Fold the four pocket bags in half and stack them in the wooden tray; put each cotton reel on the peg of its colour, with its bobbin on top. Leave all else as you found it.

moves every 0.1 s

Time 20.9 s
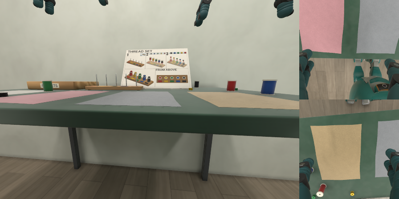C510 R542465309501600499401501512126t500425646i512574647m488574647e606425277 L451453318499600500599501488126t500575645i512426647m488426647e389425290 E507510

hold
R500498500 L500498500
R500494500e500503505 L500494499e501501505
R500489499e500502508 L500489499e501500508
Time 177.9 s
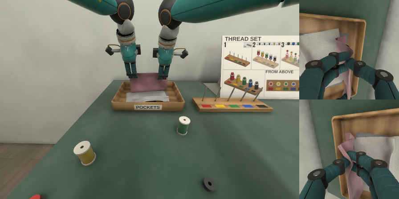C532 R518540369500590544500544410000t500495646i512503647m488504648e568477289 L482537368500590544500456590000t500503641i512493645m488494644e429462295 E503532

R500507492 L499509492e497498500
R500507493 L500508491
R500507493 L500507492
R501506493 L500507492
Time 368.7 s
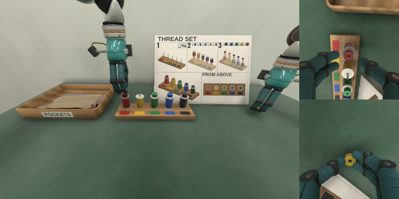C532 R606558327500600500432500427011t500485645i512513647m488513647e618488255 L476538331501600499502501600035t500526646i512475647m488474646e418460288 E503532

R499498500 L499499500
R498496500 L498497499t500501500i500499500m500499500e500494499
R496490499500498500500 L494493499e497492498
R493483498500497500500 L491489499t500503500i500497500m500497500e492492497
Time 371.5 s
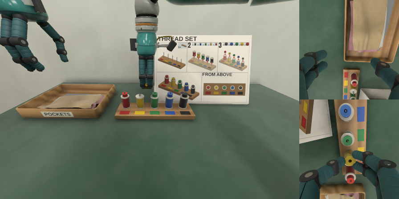C532 R498535330500600499498499400011t500485645i512513647m488513647e555480284 L430514322500600500501500600079t500549646i512452647m488452647e383445265 E503532

R484506502500500500500
R490506501
R494504500
hold
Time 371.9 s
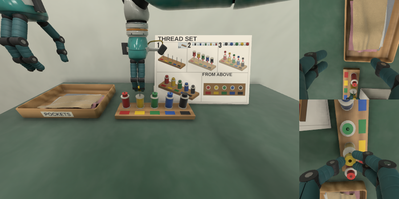C532 R492538331500600499498499400011t500485645i512513647m488513647e549481283 L430514322500600500501500600079t500549646i512452647m488452647e384445265 E503532

hold
R500500500
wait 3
R500501500
hold
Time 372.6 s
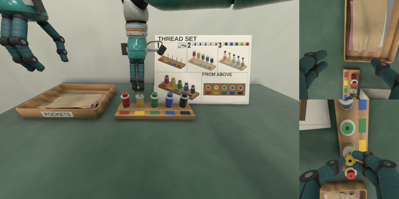C532 R492538331500600499498499400011t500485645i512513647m488513647e549481283 L430514322500600500501500600079t500549646i512452647m488452647e383445265 E503532

R500502500
R499503500
R499504500
R500504500
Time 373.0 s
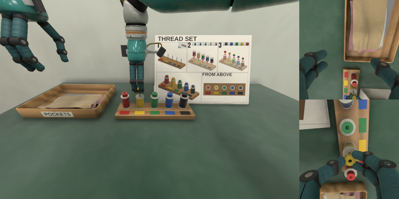C532 R492539331500600499498499400011t500485645i512513647m488513647e549481283 L430514322500600500501500600079t500549646i512452647m488452647e383445265 E503532

R501505500
R500505500
R500505500
R500505500
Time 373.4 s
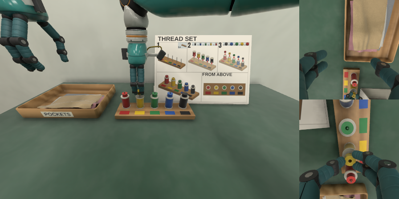C532 R492541331500600499498499400011t500485645i512513647m488513647e549483283 L430514322500600500501500600079t500549646i512452647m488452647e383445265 E503532

R500506500
R500505500
R500505500
hold
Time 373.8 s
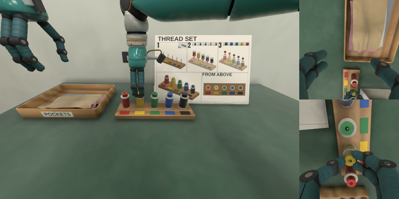C532 R492544331500600499498499400011t500485645i512513647m488513647e548484283 L430514322500600500501500600079t500549646i512452647m488452647e383445265 E503532

R500502500
hold
hold
hold
Rt500504499i500496499m500496499
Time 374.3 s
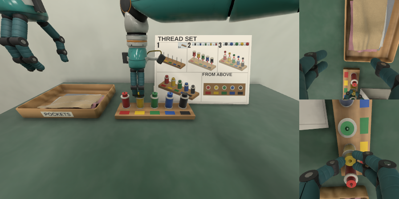C532 R492544331500600499498499400011t500485645i512513647m488513647e548484283 L430514322500600500501500600079t500549646i512452647m488452647e383445265 E503532

R500501500t500501500i500499500m500499500
Rt500499500i500502500m500502500
Rt500497500i500503500m500503500
Rt500496500i500505500m500504500
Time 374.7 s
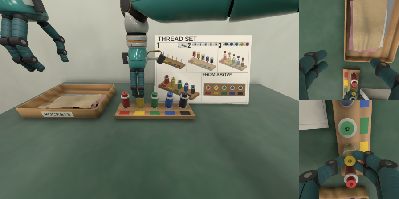C532 R492544331500600499498499400015t500482646i512515646m488515647e548484283 L430514322500600500501500600079t500549646i512452647m488452647e383445265 E503532

Rt500492500i500510500m500510500
Ri500511500m500511500
Ri500511500m500512500
Ri500504500m500504500
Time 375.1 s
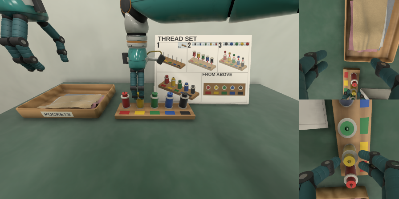C532 R492544331500600499498499400033t500475646i512526646m488526647e548484283 L430514322500600500501500600079t500549646i512452647m488452647e383445265 E503532

Ri500500501m500499500
Ri500498500
Rm500498500
hold
hold
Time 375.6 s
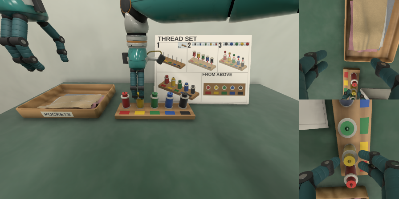C532 R492544331500600499498499400032t500475646i512524647m488524647e548484283 L430514322500600500501500600079t500549646i512452647m488452647e383445265 E503532

R500498500t500499500m500501500e501495501
R500494500
R500489500t500498500i500501500
R500486500t500499500m500501500
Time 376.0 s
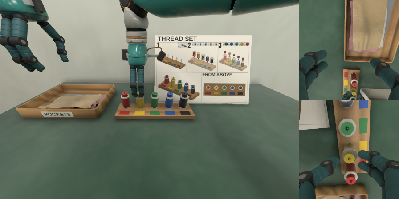C532 R492541331500600499498499400034t500474646i512525647m488525647e549482283 L430514322500600500501500600079t500549646i512452647m488452647e383445265 E503532

R501487500
R501492499
R504493499t500498500i500502500m500502500
R508489498
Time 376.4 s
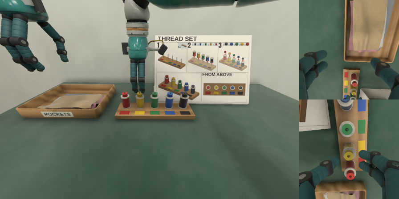C532 R493537330500600499498499400036t500473646i512526647m488526647e550480284 L430514322500600500501500600079t500549646i512452647m488452647e384445265 E503532

R514484495t500495500i500505500m500505500
R520480492 L500500500
R526480489500502500500t500493500i500507500m500507500
R531481485500503500500t500494500i500506500m500506500
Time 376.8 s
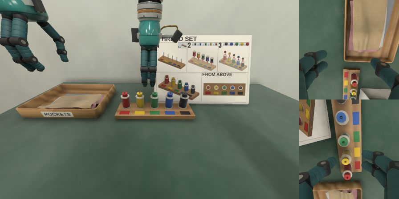C532 R502529327500600500496500400047t500467646i512531647m488532647e561478284 L430514322500600500501500600079t500549646i512452647m488452647e383445265 E503532

R534482483500503500500t500493500i500507500m500507500
R535482482500503500500t500493500i500508500m500508500
R536484481499503500500t500494500i500507500m500507500
R536485482499503500500t500493500i500508500m500507500e538492490
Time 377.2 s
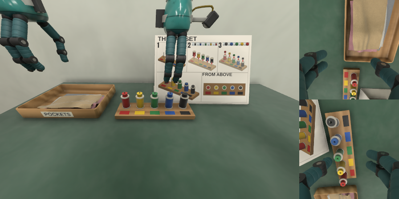C532 R518521319500600500492500400063t500459646i512540647m488540647e579477282 L430514322500600500501500600079t500549646i512452647m488452647e383446265 E503532

R537487482499504500500t500494500i500506500m500506500e539488488
R538489482499504500500t500494500i500506500m500506500e538490486
R539492481499504499500t500494500i500506500m500506500e538488483
R538491481500505499500m500505500e538483481
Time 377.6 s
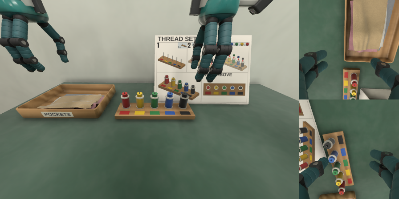C532 R534517311500600501486501401077t500452646i512547647m488546647e596472276 L430514322500600500501500600079t500549646i512452647m488452647e383446265 E503532

R538491481500505500500t500495500i500505500m500506500e537485478
R538493481499504500500i500504500m500504500
R535492483499504500500t500495500i500505500m500505500
R530494486499504500500m500503500
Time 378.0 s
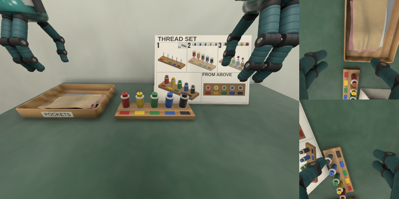C532 R549513303500600501479501402087t500447646i512552647m488552647e611468266 L430514322500600500501500600079t500549646i512452647m488452647e383446265 E503532

R522496490i500502500
R512497495
R505499498
hold
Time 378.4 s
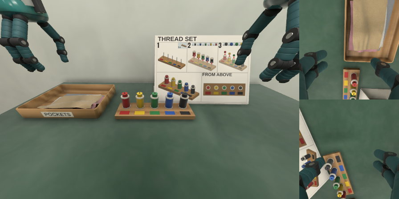C532 R554512301500600500478500402090t500446646i512553647m488553647e616466261 L430515322500600500501500600079t500549646i512452647m488452647e383446265 E503532

R500500500500501500500
hold
hold
hold
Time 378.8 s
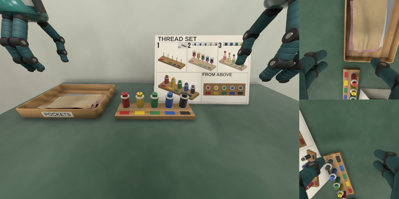C532 R554512301500600500477500403090t500446646i512553647m488553647e616466261 L430514322500600500501500600079t500549646i512452647m488452647e384446265 E503532

hold
hold
hold
hold
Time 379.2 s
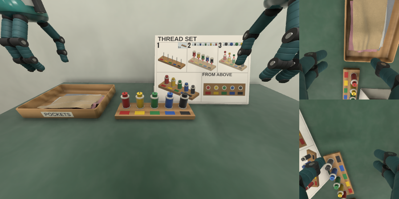C532 R554512301500600500477500403090t500446646i512553647m488553647e616466261 L430514322500600500501500600079t500549646i512452647m488452647e384446265 E503532

hold
hold
hold
hold
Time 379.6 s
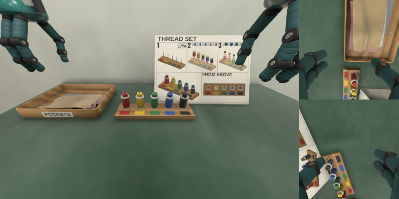C532 R554512301500600500477500403090t500446646i512553647m488553647e616466261 L430514322500600500501500600079t500549646i512452647m488452647e384446265 E503532

done
